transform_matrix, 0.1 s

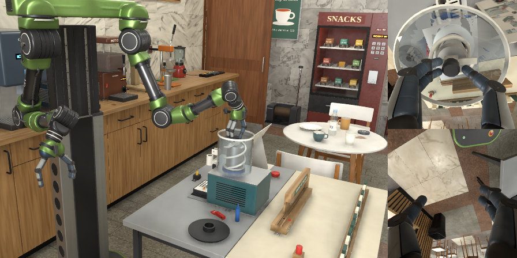R 269 -284 1032, 18 0 -98, 3 100 1, 100, tips 0 -59 145, 12 58 147, -12 58 146. L 492 500 1089, 0 -4 -100, 4 100 -4, 36, tips 0 27 145, 12 -27 146, -12 -27 147. Base. Camera 1527 -826 1623, -68 68 -29, 70 71 3
right matrix: -0.984 0.030 0.178 0.269 0.031 1.000 0.001 -0.284 -0.178 0.006 -0.984 1.032; gripper: 0.100; thumb: 0.000 -0.059 0.145; index: 0.012 0.058 0.147; middle: -0.012 0.058 0.146
left matrix: -0.999 0.038 0.005 0.492 0.038 0.999 -0.037 0.500 -0.006 -0.037 -0.999 1.089; gripper: 0.036; thumb: 0.000 0.027 0.145; index: 0.012 -0.027 0.146; middle: -0.012 -0.027 0.147
base: 0.000 0.000 0.000

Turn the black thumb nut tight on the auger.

right matrix: -0.983 0.030 0.179 0.269 0.031 1.000 0.000 -0.284 -0.179 0.006 -0.984 1.032
left matrix: -0.974 -0.224 0.010 0.491 -0.224 0.974 -0.033 0.500 -0.002 -0.034 -0.999 1.090; gripper: 0.037; thumb: 0.000 0.028 0.145; index: 0.012 -0.026 0.146; middle: -0.012 -0.027 0.146
